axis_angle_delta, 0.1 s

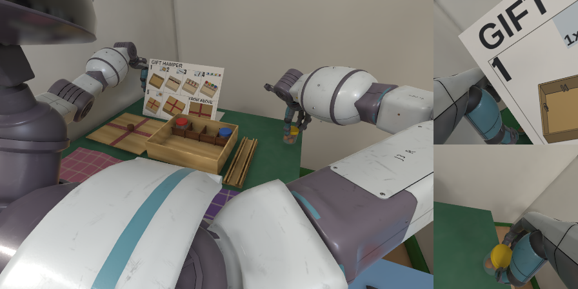R 844 -370 899, 1 -2 -100, 76 -64 2, 45, tips 21 21 153, 31 90 155, 6 84 155. L 1069 462 898, 1 1 -100, -100 0 -1, 75, tips 21 -10 153, 30 -106 155, 6 -106 154. Base. Camera 28 -269 1376, 77 23 -60, 29 -96 1

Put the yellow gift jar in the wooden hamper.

right position: 0.0 0.3 4.5; rotation: 0.53 0.74 -0.41 0.1; gripper: 3.0; thumb: 0.1 1.7 -0.3; index: -0.1 -1.3 -0.2; middle: 0.0 -0.5 -0.2
left position: 0.0 0.0 0.0; gripper: 7.5; thumb: 0.0 0.0 0.0; index: 0.0 0.1 0.0; middle: 0.0 0.0 0.0
base: 0.0 0.0 0.0
